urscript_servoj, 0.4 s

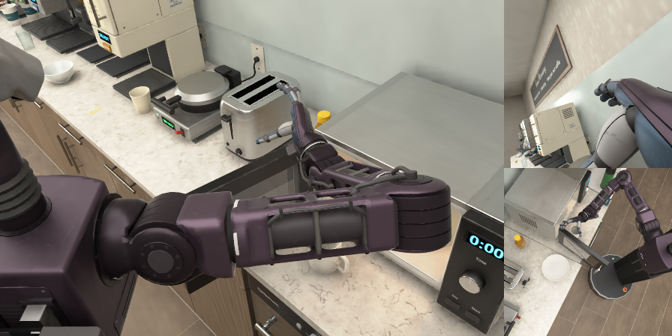R joints -16 93 -13 115 -99 -40 -124, 475 -277 391, 53 84 -13, 74 -38 55, 81, tips 13 -23 96, 18 102 96, 4 103 98, -11 103 94, -24 99 76. Torso joints 865. Camera -300 -331 896, 76 10 -64, 5 -99 -10
servoj([-0.2750, 1.6224, -0.2275, 2.0114, -1.7195, -0.6988, -2.1676])
rq_move(0)
set_thumb([0.013, -0.023, 0.096])
set_index([0.018, 0.102, 0.096])
set_middle([0.004, 0.103, 0.098])
set_ring([-0.011, 0.103, 0.094])
set_little([-0.024, 0.099, 0.076])
set_torso([0.865])

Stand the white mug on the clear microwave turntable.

servoj([-0.2828, 1.8262, -0.6848, 2.0045, -1.6386, -1.1905, -2.0696])
set_little([-0.024, 0.100, 0.077])
